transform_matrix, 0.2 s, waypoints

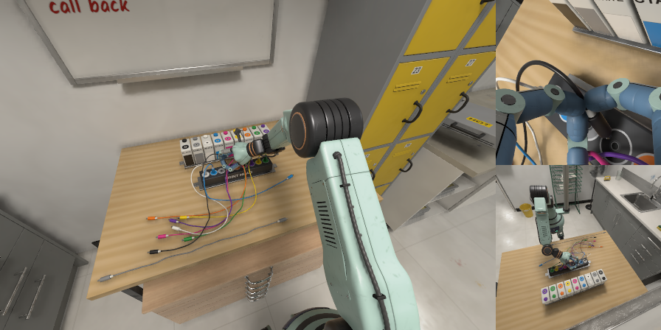R 650 107 98, 43 75 -50, 6 -57 -82, 2, tips 0 -2 133, 12 7 132, -10 5 132. Base. Camera 49 184 647, 68 -23 -70, -32 -95 0
matrix: 0.901 0.059 0.431 0.650 -0.323 -0.574 0.753 0.107 0.291 -0.817 -0.498 0.098; gripper: 0.002; thumb: 0.000 -0.002 0.133; index: 0.012 0.007 0.132; middle: -0.010 0.005 0.132
base: 0.000 0.000 0.000

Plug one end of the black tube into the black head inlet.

matrix: 0.901 0.058 0.431 0.647 -0.323 -0.573 0.753 0.103 0.291 -0.817 -0.498 0.095; gripper: 0.000; thumb: 0.000 0.000 0.131; index: 0.008 0.004 0.130; middle: -0.007 0.004 0.130
